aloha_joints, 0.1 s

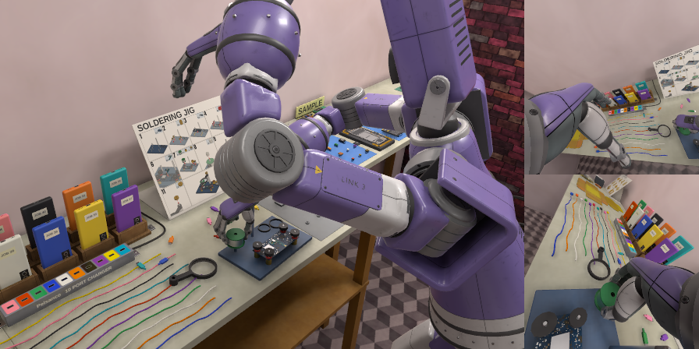R joints 92 44 -97 105 44 -44 44, 502 -81 57, 0 0 -100, 82 57 0, 33, tips 15 22 124, 23 71 125, 6 70 125, -10 43 56. L joints 138 34 -63 98 -97 111 -120, 464 111 541, 0 0 -100, -100 0 0, 96, tips 15 12 123, 21 -106 124, 4 -106 125, -13 -107 122. Torso joints 464. Base. Camera 111 870 877, 27 -81 -52, -94 -34 3
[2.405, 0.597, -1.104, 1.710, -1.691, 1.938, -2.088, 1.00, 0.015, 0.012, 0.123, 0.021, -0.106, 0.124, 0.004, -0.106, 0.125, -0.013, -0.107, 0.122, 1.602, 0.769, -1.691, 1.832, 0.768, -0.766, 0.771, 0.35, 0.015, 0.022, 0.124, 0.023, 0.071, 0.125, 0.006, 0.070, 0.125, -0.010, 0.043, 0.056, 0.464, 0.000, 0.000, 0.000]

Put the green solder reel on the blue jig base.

[2.405, 0.597, -1.104, 1.710, -1.691, 1.938, -2.088, 1.00, 0.015, 0.012, 0.123, 0.021, -0.106, 0.124, 0.004, -0.106, 0.125, -0.013, -0.107, 0.122, 1.588, 0.765, -1.691, 1.820, 0.755, -0.757, 0.773, 0.19, 0.016, 0.033, 0.123, 0.023, 0.065, 0.124, 0.006, 0.066, 0.123, -0.010, 0.042, 0.056, 0.464, 0.000, 0.000, 0.000]
